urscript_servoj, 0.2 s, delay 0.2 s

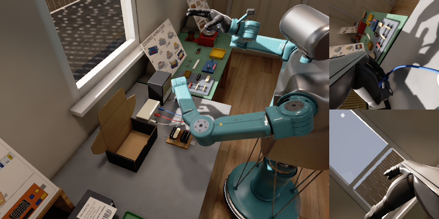R joints 96 11 -56 121 2 -85 146, 523 62 1296, 53 84 12, 82 -54 16, 96, tips 15 -12 123, 21 106 124, 4 106 125. L joints 78 23 -69 79 74 -56 -43, 619 40 826, 33 4 -94, -10 100 1, 3, tips 18 -34 106, 18 -58 107, 7 -45 63. Torso joints 211. Base. Camera 230 875 1619, 35 -64 -69, -88 -47 -2
servoj([1.6788, 0.1870, -0.9738, 2.1067, 0.0434, -1.4859, 2.5413]) # right
rq_move(0) # right
set_thumb([0.015, -0.012, 0.123]) # right
set_index([0.021, 0.106, 0.124]) # right
set_middle([0.004, 0.106, 0.125]) # right
servoj([1.3597, 0.4076, -1.1968, 1.3857, 1.2901, -0.9800, -0.7440]) # left
rq_move(247) # left
set_thumb([0.018, -0.034, 0.106]) # left
set_index([0.018, -0.058, 0.107]) # left
set_middle([0.007, -0.045, 0.063]) # left
set_torso([0.211])
set_base([0.000, 0.000, 0.0000])

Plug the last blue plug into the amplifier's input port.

servoj([1.6784, 0.1875, -0.9738, 2.1072, 0.0432, -1.4847, 2.5415]) # right
servoj([1.3463, 0.3695, -1.1881, 1.2708, 1.3333, -0.9517, -0.8685]) # left
rq_move(255) # left
set_thumb([0.018, -0.038, 0.104]) # left
set_index([0.019, -0.053, 0.105]) # left
